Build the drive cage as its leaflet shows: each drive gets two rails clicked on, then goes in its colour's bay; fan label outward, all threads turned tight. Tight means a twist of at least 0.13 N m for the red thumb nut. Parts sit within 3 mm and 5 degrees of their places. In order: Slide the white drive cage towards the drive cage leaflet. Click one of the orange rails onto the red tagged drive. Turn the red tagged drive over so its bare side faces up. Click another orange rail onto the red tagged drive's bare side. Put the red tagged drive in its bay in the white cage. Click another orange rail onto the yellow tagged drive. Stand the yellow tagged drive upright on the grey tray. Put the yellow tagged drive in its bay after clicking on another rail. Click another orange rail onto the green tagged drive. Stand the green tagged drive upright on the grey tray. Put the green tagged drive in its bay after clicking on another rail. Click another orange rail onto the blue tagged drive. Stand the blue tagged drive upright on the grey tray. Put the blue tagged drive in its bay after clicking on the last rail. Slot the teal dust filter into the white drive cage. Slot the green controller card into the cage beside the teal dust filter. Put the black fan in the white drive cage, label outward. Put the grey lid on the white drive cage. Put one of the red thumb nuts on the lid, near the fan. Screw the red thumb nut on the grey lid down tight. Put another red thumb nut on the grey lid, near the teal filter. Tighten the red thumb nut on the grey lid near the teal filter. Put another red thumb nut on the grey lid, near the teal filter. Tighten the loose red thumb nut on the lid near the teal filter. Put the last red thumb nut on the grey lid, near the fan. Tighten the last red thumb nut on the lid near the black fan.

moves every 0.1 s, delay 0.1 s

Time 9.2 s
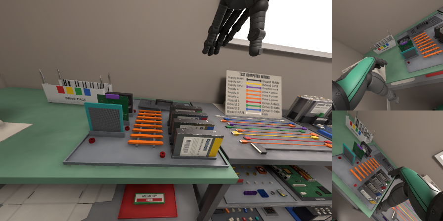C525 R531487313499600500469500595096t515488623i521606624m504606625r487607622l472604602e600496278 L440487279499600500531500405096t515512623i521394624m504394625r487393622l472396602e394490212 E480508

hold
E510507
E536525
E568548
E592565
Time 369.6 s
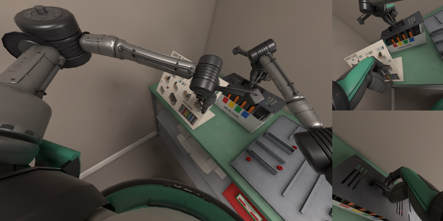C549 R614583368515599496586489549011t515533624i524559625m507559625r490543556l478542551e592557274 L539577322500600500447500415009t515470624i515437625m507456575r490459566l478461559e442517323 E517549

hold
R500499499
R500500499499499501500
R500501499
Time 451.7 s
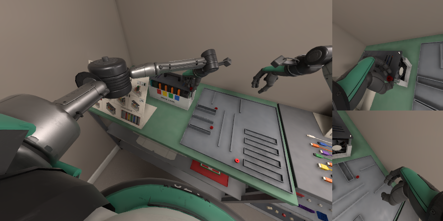C549 R611579356500600500503500600028t515525624i524568625m507568625r490540566l479539560e609561254 L538592374501600500539500408023t515472624i524434625m507434625r490460566l479461560e463541322 E517549

L499501498499459502500t500496500i500504500m500505500e553489480
L499500498499477501500t500501500i500504500m500505500
L499499499500499500500i500504500m500505500
L499500499500523500500i500504500m500501499
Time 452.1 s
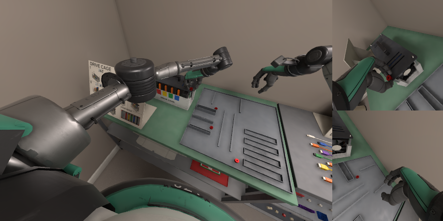C549 R611579356500600500503500600028t515525624i524568625m507568625r490540566l479539560e608561254 L538592374500600500576500435015t515470624i524440625m507440626r490460566l479461560e482538315 E517549

L500500499499540500500i500505500m500500499e453499519
L500500499499549500500
L500500499500555500500t500499500i500502500
L501500498500559500500t500494499i499502499m499503499r500500499l500500499
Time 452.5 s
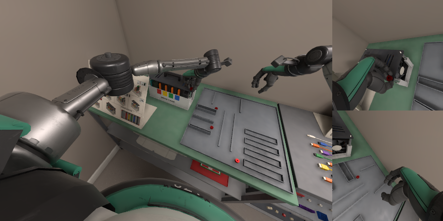C549 R611579356500600500503500600028t515525624i524568625m507568625r490540566l479539560e609561254 L538592374499600500525500403015t515471624i524443626m507440625r490460566l479461560e465538321 E517549

L500500498499559499500t501489497i499504498m499505498r500500497l500500497
L499499498499556499500t501487496i499506497m499506497l501500497
L499499499500551499500t501490497r500500497
L500499500500547499500t500491498i498507498m500507498r500500497l501499497
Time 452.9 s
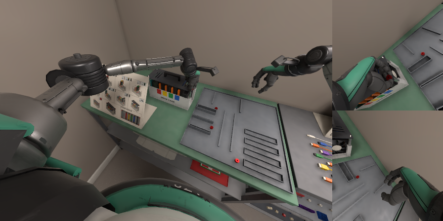C549 R611579356500600500503500600028t515525624i524568625m507568625r490540566l479539560e609561254 L538592373499600500443499418010t516466623i524443625m506441625r490460564l479461557e445539323 E517549

L500499500499545499500i498507498r500500497
L500499500499544499500r500500497
L499499501499545499500r500500497l500500498
L499499501499546499500
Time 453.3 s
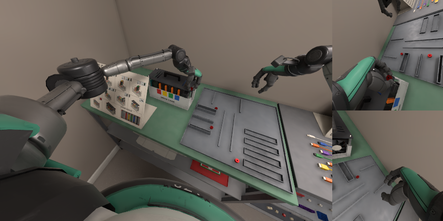C549 R611579356500600500503500600028t515525624i524568625m507568625r490540566l479539560e609561254 L538592373499600500404499473010t516467624i523443625m506442625r490460560l479460555e442542323 E517549

L499500500500543499500t499490497r500499497l500500498
L500499500500527499500
L500499500499510500500
Li499506498r499499499l500499499
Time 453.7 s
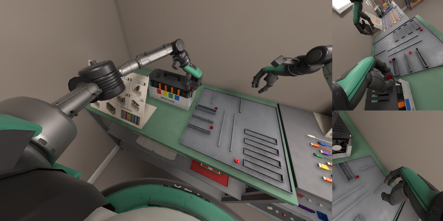C549 R611579356500600500503500600028t515525624i524568625m507568625r490540566l479539560e609561254 L538592373500600500403500523010t516468624i523443625m506442625r490459557l479460552e455543322 E517549

Lt498491497i499505498m500504498
Lt498493498i499504498m500503498r500499499l500499499
Lr500499499l500499499
Li499504499r500498499
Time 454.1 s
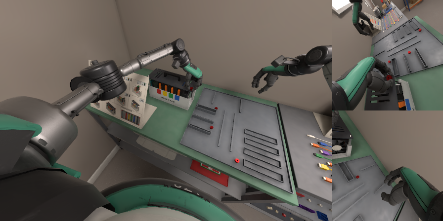C549 R611579356500600500503500600028t515525624i524568625m507568625r490540566l479539560e609561254 L538592373500600500403500523010t516468624i523443625m506442625r490458556l478458551e457543322 E517549

L499499501t498493498
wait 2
Lt499494498
L500499501500496500500t500498500i500501500m500501500
L500498501500480500500t500501500i500499500m500499500e475498501
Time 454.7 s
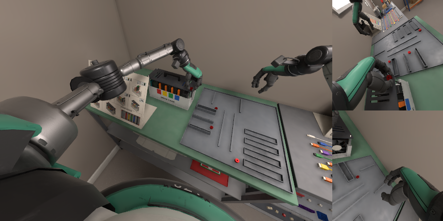C549 R611579356500600500503500600028t515525624i524568625m507568625r490540566l479539560e609561254 L538592373500600500402500522011t515468624i524443626m506442625r490457556l478458551e457543322 E517549

L500498501500463500500t500501500i500498500m500498500
L499498500500456500500t500502500i500498500m500497500
L500499499500456499500t500502500i500498500m500497500
L501499499501457499500t500505500i500494499m500495500r500501501l500501501
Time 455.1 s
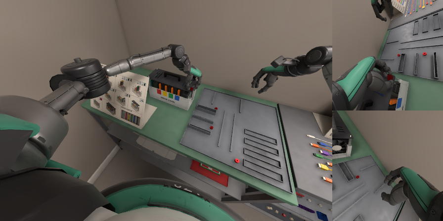C549 R611579356500600500503500600028t515525624i524568625m507568625r490540566l479539560e609561254 L538592373499600500405499469016t515470624i524440626m506439625r490457556l478458551e445542323 E517549

L501500499500456500500t500503500i499493499m500495500r500501502
L501499500500454500500i500495499r500502506l501502505
L501500500500452500500i500498500r500501504l501501503
L500500500500447500500r500501507l501501506
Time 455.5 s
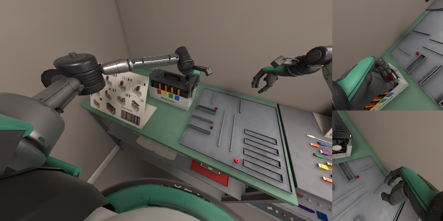C549 R611579356500600500503500600028t515525624i524568625m507568625r490540566l479539560e609561254 L538592374500600500445500417025t515473624i524433625m506434625r490459560l478460554e442539323 E517549

L500500501500442501500r500501505
L500500501500440501500l500501504e554500496
L501500500500442501500t500496500i500503500m500504500r500500502
L500500499500448501500t500495500i500504500r500500501
